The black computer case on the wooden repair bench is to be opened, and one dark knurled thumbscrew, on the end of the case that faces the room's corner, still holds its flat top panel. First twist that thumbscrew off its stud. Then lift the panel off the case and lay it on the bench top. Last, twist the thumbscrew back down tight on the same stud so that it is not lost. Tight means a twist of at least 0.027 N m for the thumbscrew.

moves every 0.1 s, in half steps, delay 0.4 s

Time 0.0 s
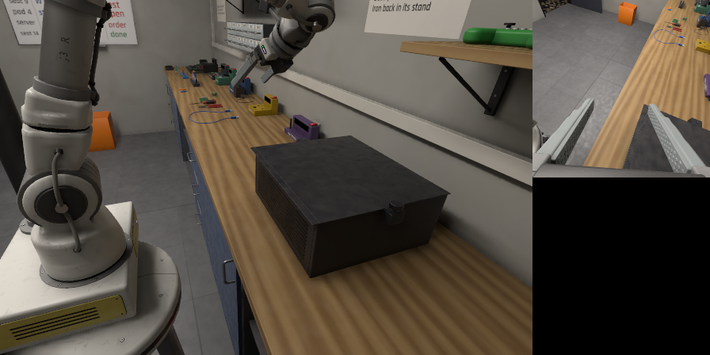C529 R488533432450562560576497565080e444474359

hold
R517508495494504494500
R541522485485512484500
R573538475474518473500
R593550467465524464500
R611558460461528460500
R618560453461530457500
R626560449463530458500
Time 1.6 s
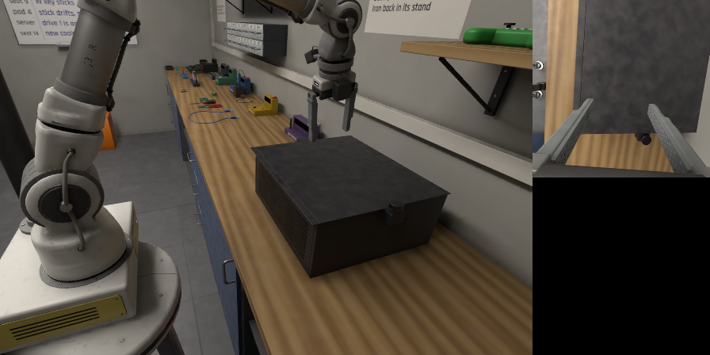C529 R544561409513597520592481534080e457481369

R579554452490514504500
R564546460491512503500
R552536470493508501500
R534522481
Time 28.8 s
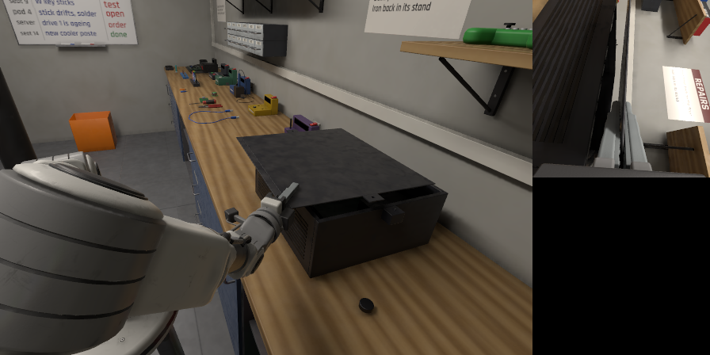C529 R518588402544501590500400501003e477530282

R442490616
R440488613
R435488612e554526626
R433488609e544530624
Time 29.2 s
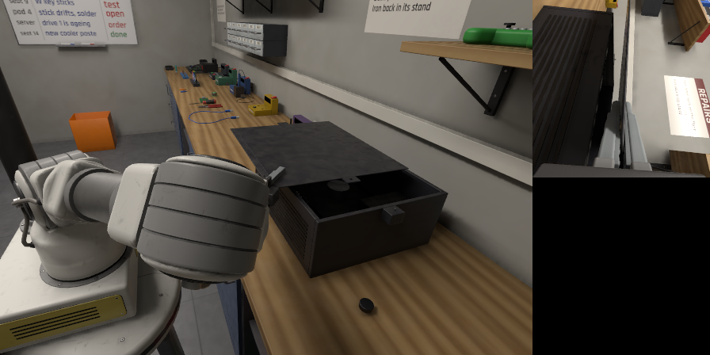C529 R509588425542501591500400501003e494534301

R431486605e537540620
R424484600e534554620
R420488596e526558622
R410492589e513556626
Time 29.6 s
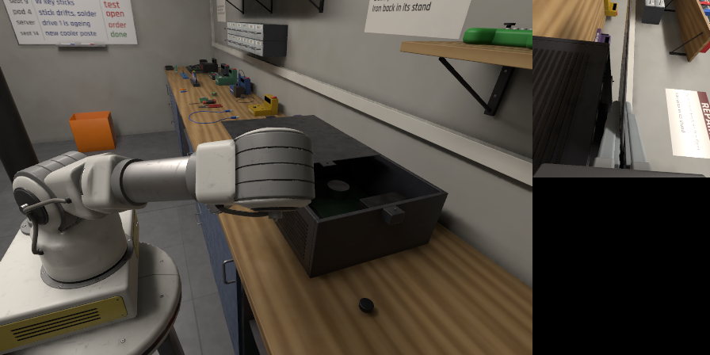C529 R499588444542502591501400502003e503537322

R405490583e502550623
R401492576e492566619
R397492574e485612600
R397490571e478640584
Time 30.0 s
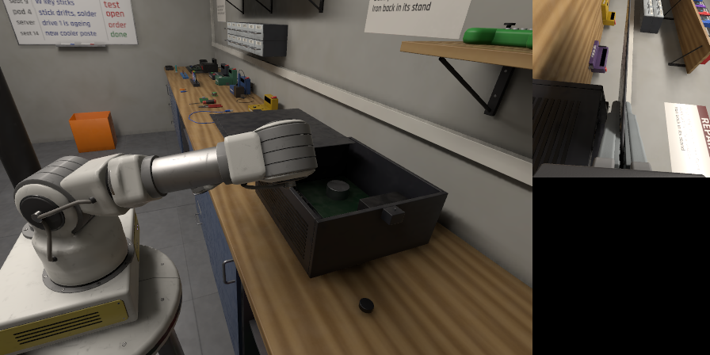C529 R481587466541502591501400501003e508544355

R405504566e464634584
R410504562e449582594
R413516556506500500500e443544591
R420518546e446522577
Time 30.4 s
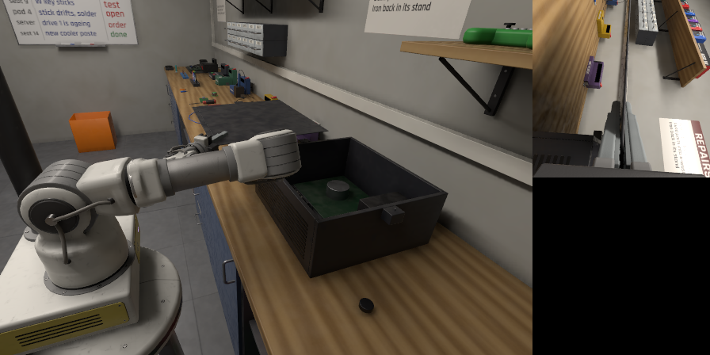C529 R463585480539497592499400498003e505555374

R431512538e453518561
R446508527e461518549
R457508519511500495500e470520535
R476504509e484512518
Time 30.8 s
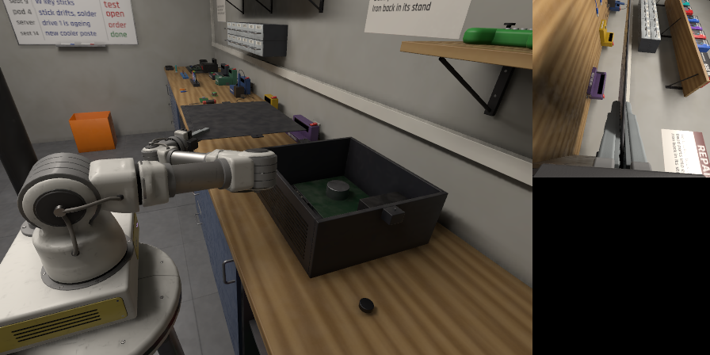C529 R443589493541501591501400501003e493574397

Re496504507
R500490500511500495500
hold
hold
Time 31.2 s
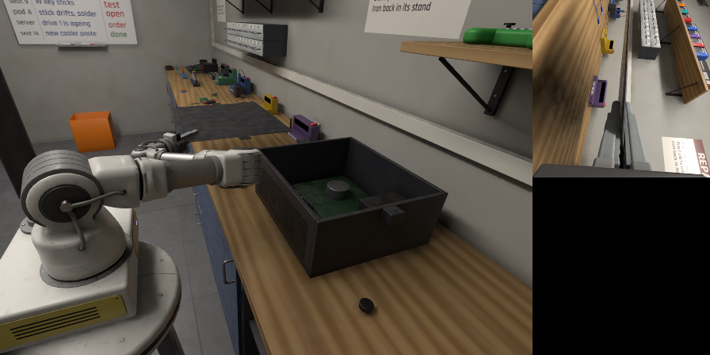C529 R434592497540501592500400501003e486578405

R500490500514500495500
hold
hold
R501520499
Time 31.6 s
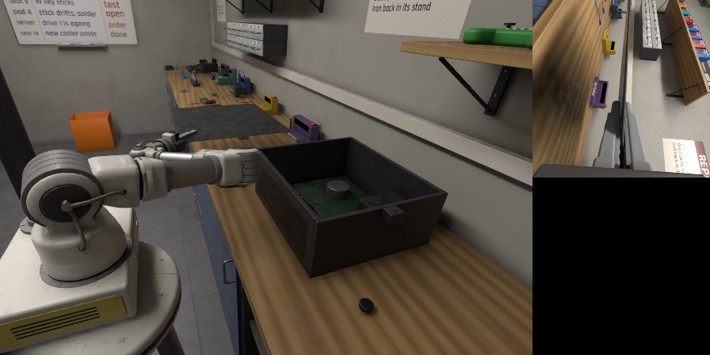C529 R434592497540501592500400501003e486577405

R501546499e497496508
R503572497e491504511
R501576499e490522507
R501580499e487544501
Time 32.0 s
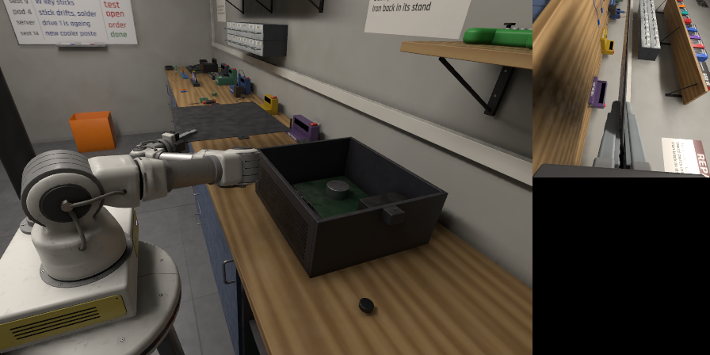C529 R434593497540500592500400500003e486578405

R501578499e486546500
R501572499e486542500
R501566499e484528507
R501560499e480512517
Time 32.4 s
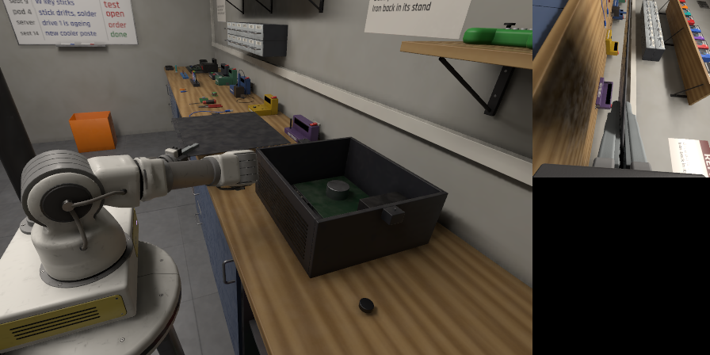C529 R435610497539499592500400499003e484582406

R501554499
R504548499
R504544499
R504538499
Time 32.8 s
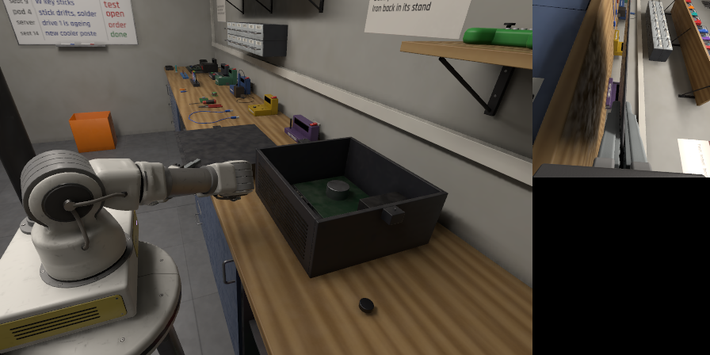C529 R435625497539500592500400500003e480588407

R504532499
R503526497
R501520499
R503516500
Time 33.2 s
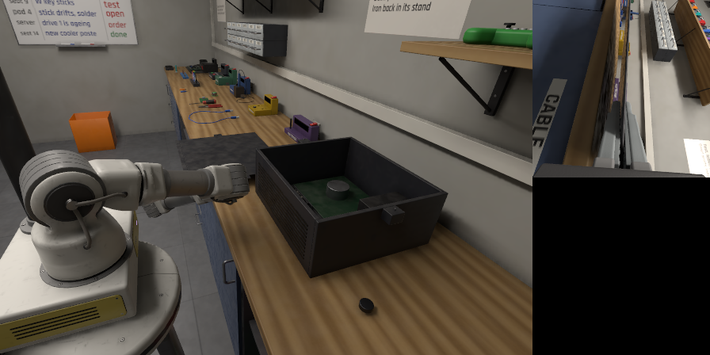C529 R436635497540500592500400500003e477592408

R503512500
hold
hold
R501500499499500501512
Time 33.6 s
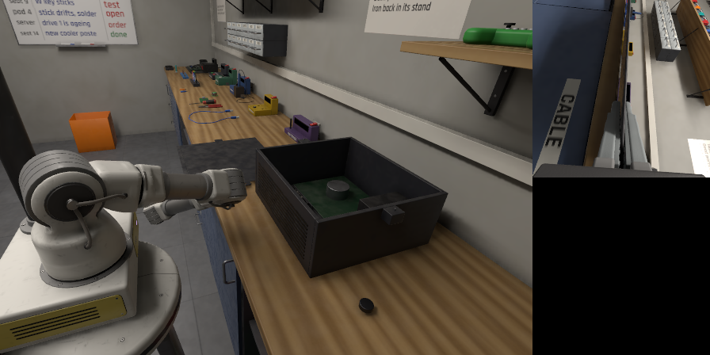C529 R436641496540500592500400500003e476595407

hold
hold
R497504500
R497502497
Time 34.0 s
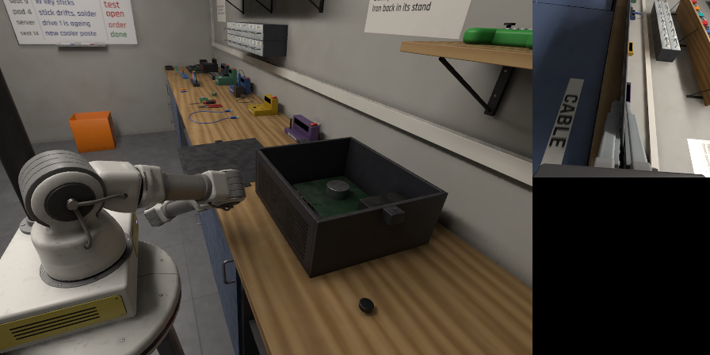C529 R436642496540501592500400501011e476595407

R492500480
R484500460
R474500444
R472500439
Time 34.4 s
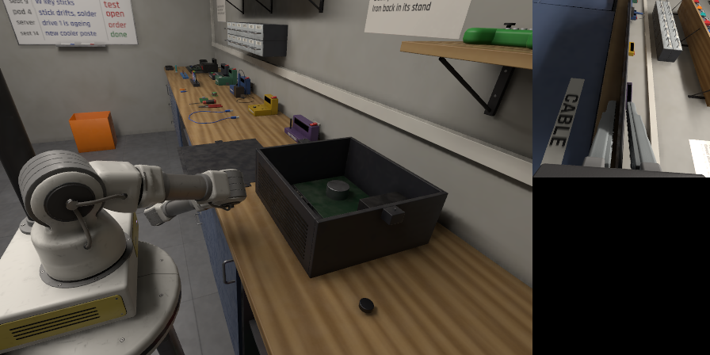C529 R436642496540500592500400500015e476595407

R474500441
R480500450
R484500460
R487500469500500500485
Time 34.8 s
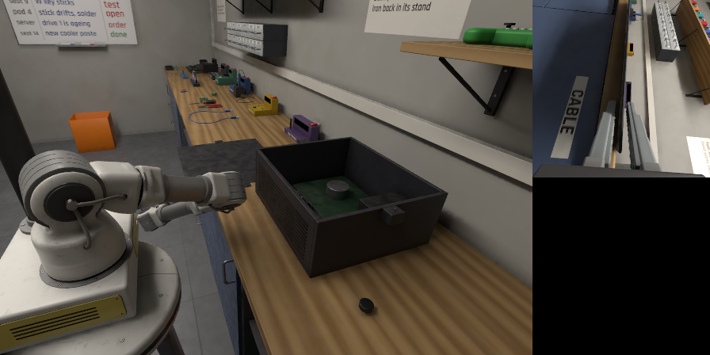C529 R432642488539500592500400500015e476596406

R493498481
hold
hold
R500500500
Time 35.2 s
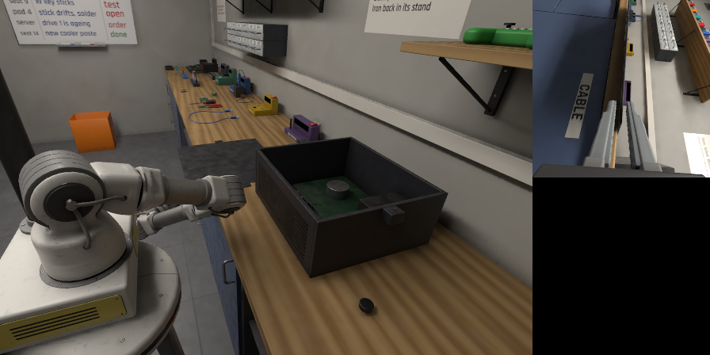C529 R428642478539500592500400500006e476599405

R505500511
R511500526
R518500541
R522500549
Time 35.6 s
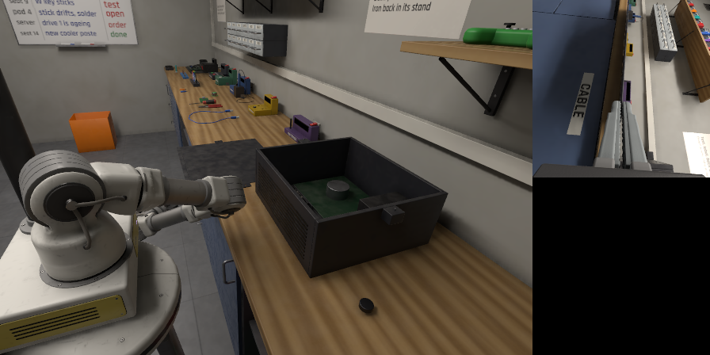C529 R428642477539500592500400500003e476599405

R524500551
R523500550500502500500
R520500547
R518500541e499500501
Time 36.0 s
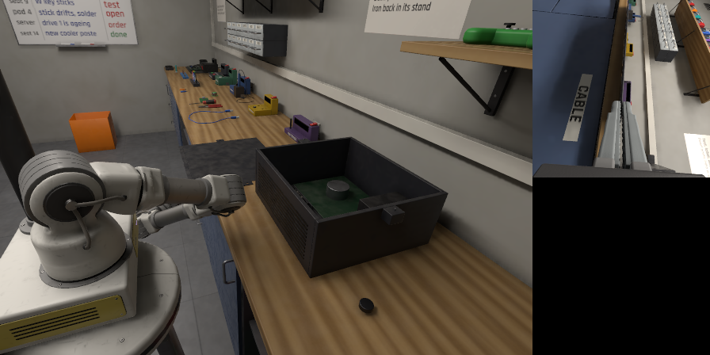C529 R430642483539500592500400500003e476598406

R516500537
R515500530
R511500526
R508500520
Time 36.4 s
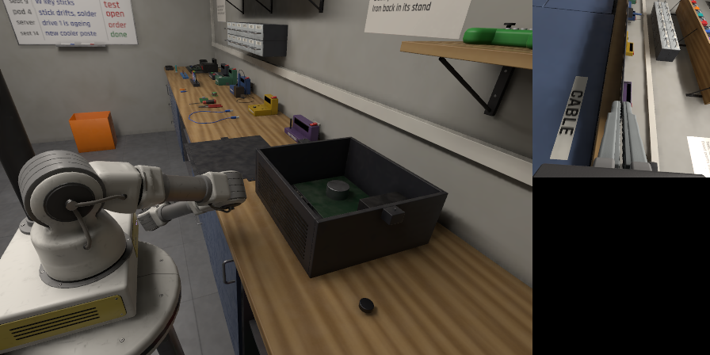C529 R434642491540500592500400500003e476596407

R504500513
hold
hold
hold
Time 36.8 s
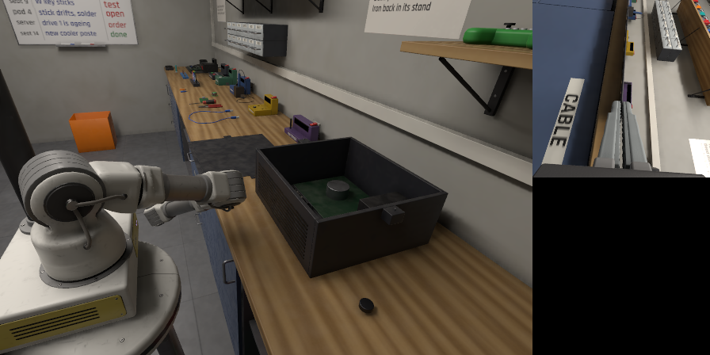C529 R436642497540500592500400500003e476596407

R500500500500500500513
hold
hold
hold
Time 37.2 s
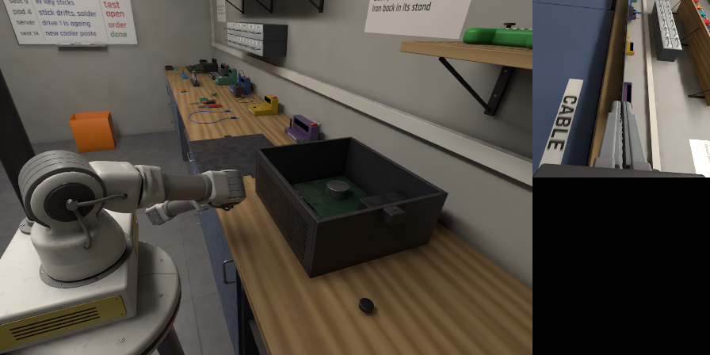C529 R437642498540500592500400500003e476595407

R495498483500498500507
R483496453497494500500
R483482428492482497507
R495464414483464491500
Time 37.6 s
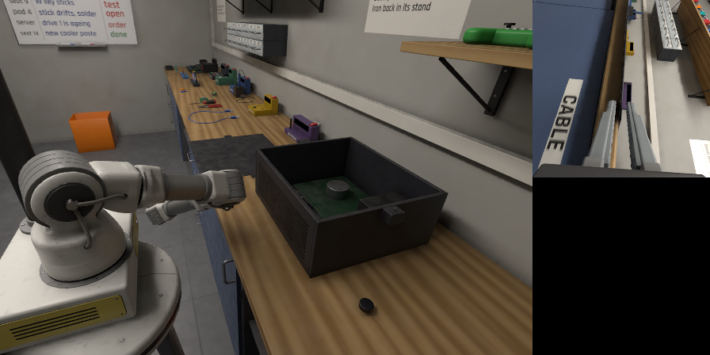C529 R437642498540500592500400500016e476595407

R512450408478448485506
R522446401475440480500
R530446399474438475508
R540448398474440473500e547288402
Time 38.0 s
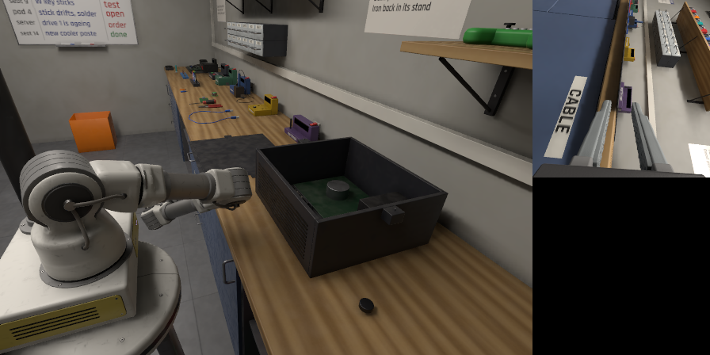C529 R434639488532503595499400504030e480593405

R552448395472442465507e516282390
R565450391470446460500e481280385
R574450393470450454507e447292390
R584450394471456453500
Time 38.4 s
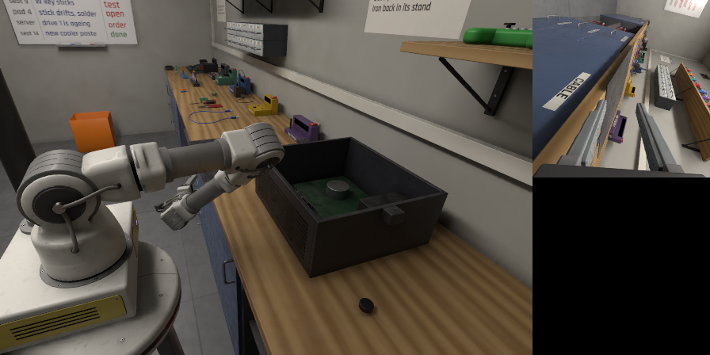C529 R438629468494518598480403517044e497560392

R590448394473462451507
R590448397476466451500
R593446397477468450506
R594446399477470450500
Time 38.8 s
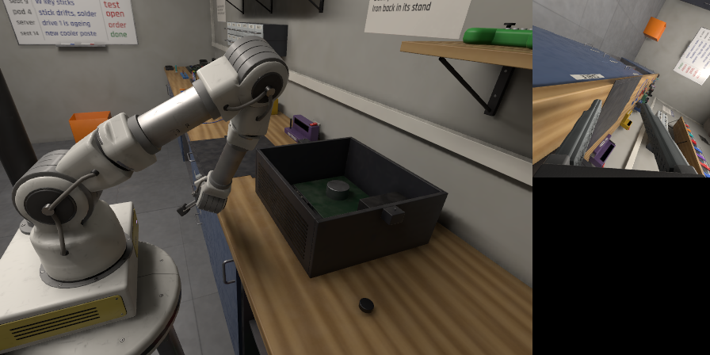C529 R453617444468545583444420521058e491509366

R594446399478470451507
R596448397480470453500
R597450396480472456500
R600452396481472457500
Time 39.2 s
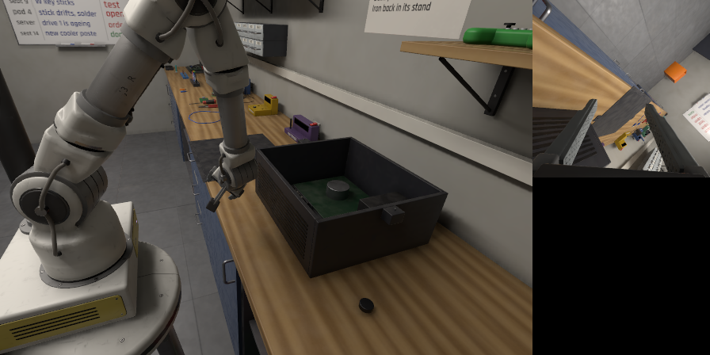C529 R471606424471568567417447517071e469485354

R601456397480472459500
R607460395481470460500
R608468396481466463500
R610476395480464464500
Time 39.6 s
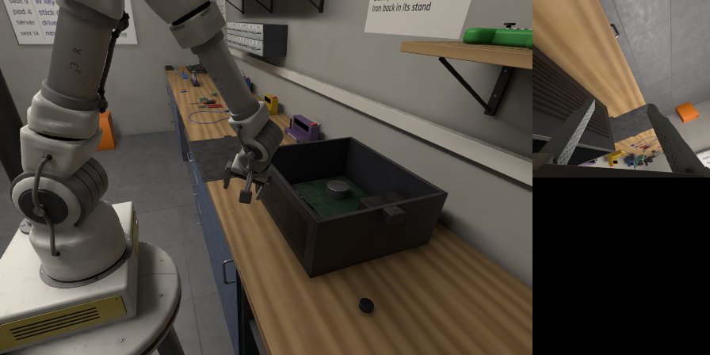C529 R490596403482583553403477504078e452476350

R610490400478460468500
R611504405477454473500
R615530412476446478500
R611556425476442484500
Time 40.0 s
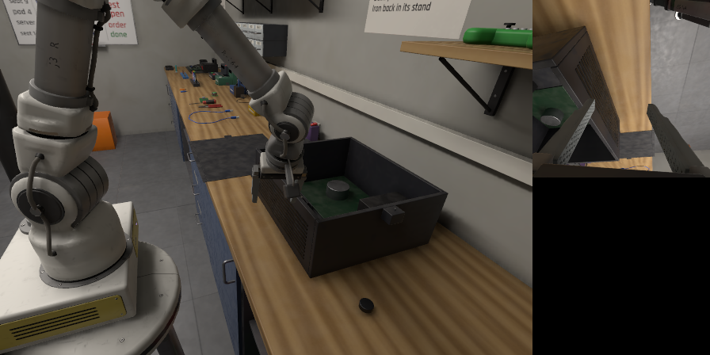C529 R511590382495592539401502483078e450475347

R604580441476440490500
R594596460479442492500
R584604472480444494500
R571604482483448494500e586580517
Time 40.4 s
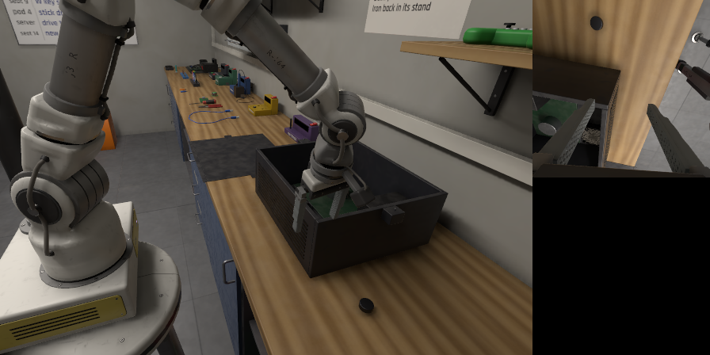C529 R533594365498597523415511449078e465482344

R561596489486454494500
R551584495489460491500
R541570497492468491500
R533554499493474493500
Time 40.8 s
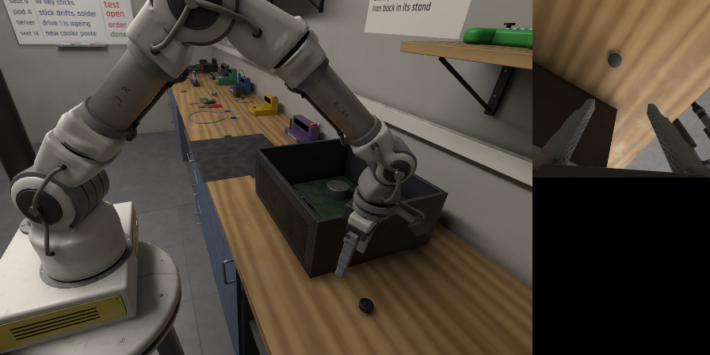C529 R550614358496600508441504419078e485498345

R524536499494484494500
R511516500497492497500
hold
R500500500
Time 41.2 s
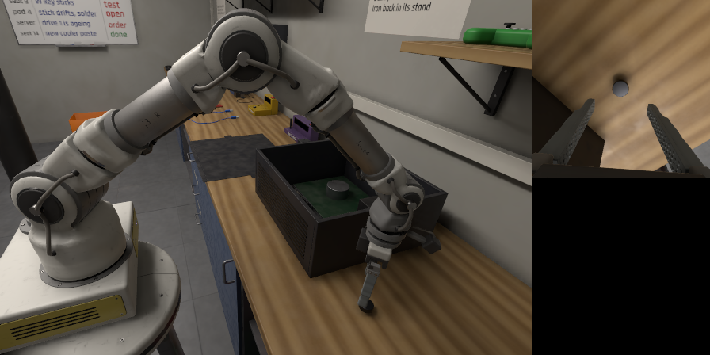C529 R559628356499600501462501408078e495510347

hold
R500502500500500500495
R500514500
R499528499
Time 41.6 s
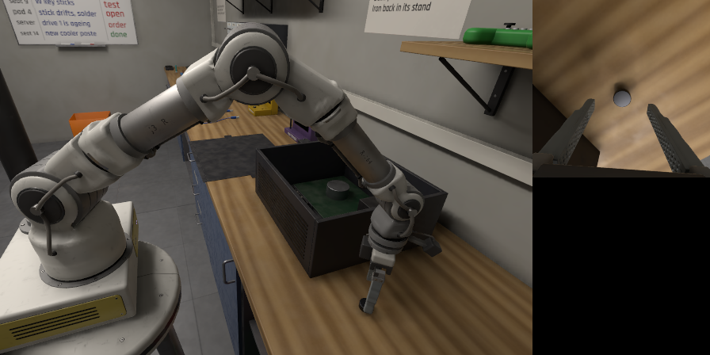C529 R560630356500600500465500406078e496511348

R499534499500500500495
R499532499
R501528499500500500495
R501524499
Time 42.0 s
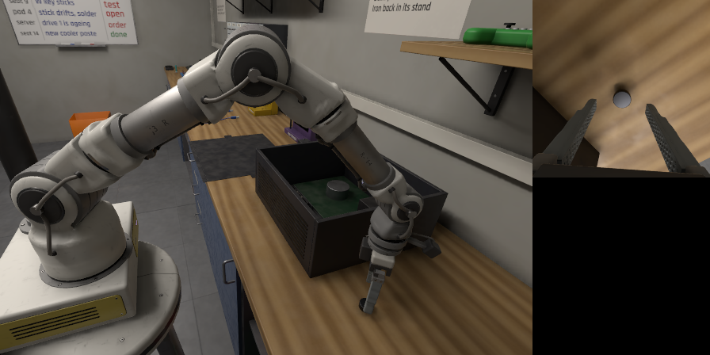C529 R560632356500600500465500406073e496512348

R500522500500500500495
R500516500
R500510500500500500495
hold
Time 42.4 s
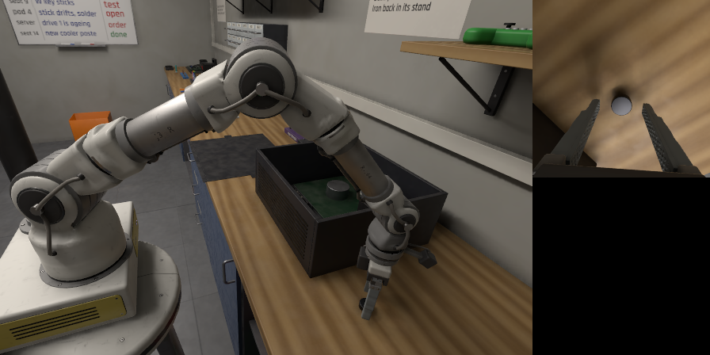C529 R560639356500600500465500406063e499517348

R500500500500500500495
hold
R500500500500500500495
hold
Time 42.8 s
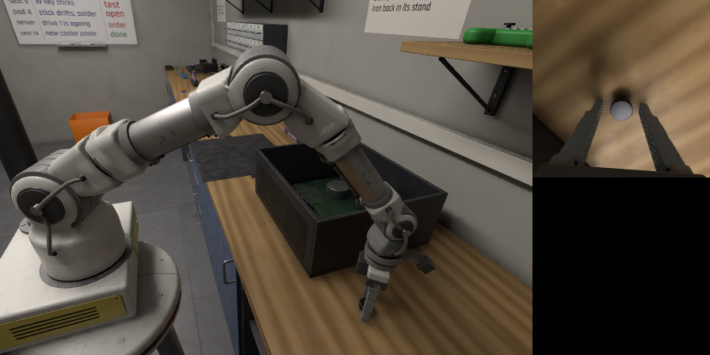C529 R560641356500600500465500406053e500518348

R500500500500500500495
hold
R500500500500500500495
hold
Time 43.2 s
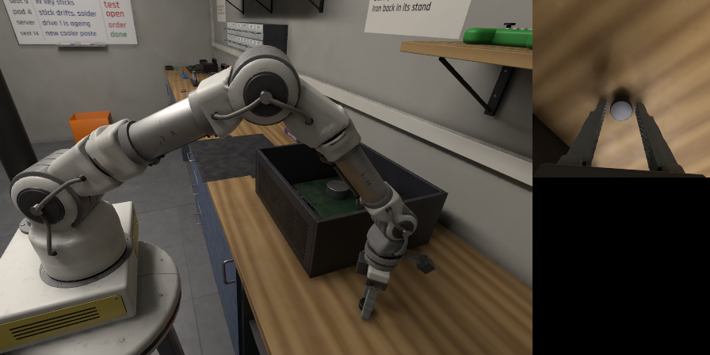C529 R560641356500600500465500406043e500518348

R500500500500500500495
hold
hold
hold
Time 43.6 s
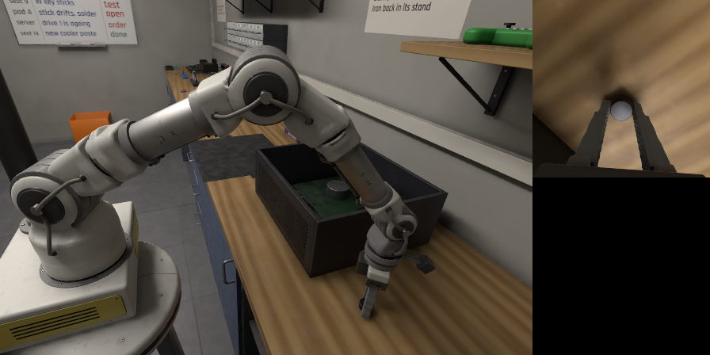C529 R560641356500600500465500406033e500518348

R500500500500500500495
hold
hold
R500470500500496500500
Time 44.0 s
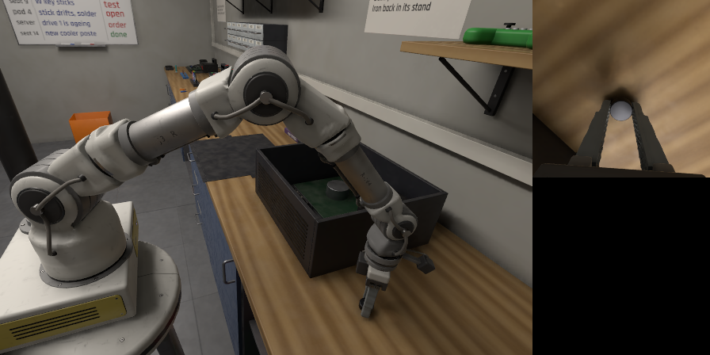C529 R560641356500600500465500406031e500518348

R500436500500490500500
R503404503500486500500
R505390509500482500500e462444501
R518384522500478500500
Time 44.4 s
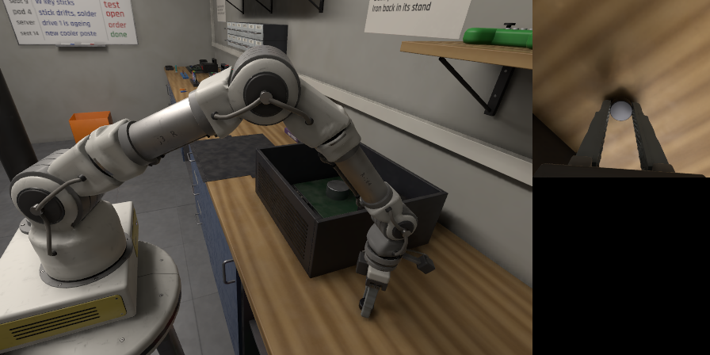C529 R560640356500600500466500406030e499517348

R529384536500476500500
R540392545500476500500
R546396553500476500500
R547404555500476500500
